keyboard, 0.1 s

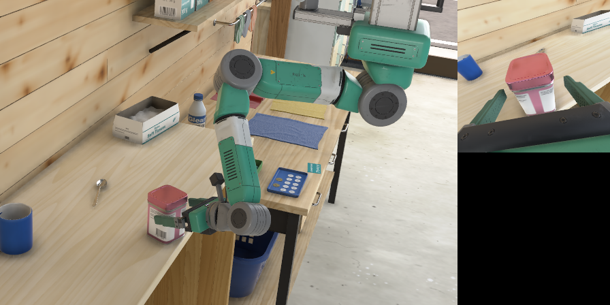R -51 837 1423, -74 32 59, 63 0 78, 110. Base. Camera 919, 4 43 90, 100 -9 0

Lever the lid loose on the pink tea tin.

> a1 w1
